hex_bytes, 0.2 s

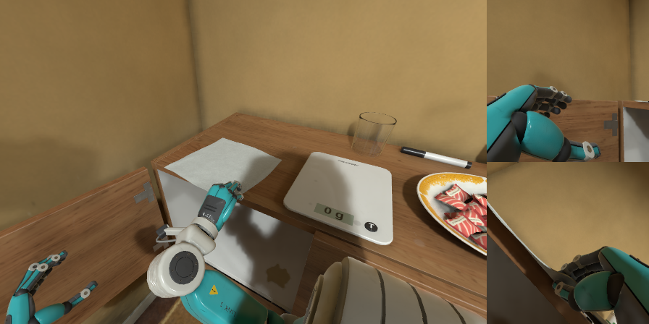R -28 274 301, 34 55 77, 23 -84 50, 0, tips 10 28 81, 14 37 82, 3 37 82, -8 50 80, -18 35 72. L -240 298 165, 30 21 93, 71 60 -37, 50, tips 10 -1 82, 14 -61 83, 3 -61 83, -8 -61 80, -19 -62 71. Head -60 33. Camera 1079, 0 55 84, 100 0 0

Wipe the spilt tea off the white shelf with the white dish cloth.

8077E97D7800800800FE180981F7F18017F07FC8007F07FB8007F48008008008007FF7FF7FA800800800372800800800800800800800800800800800800800800800800800
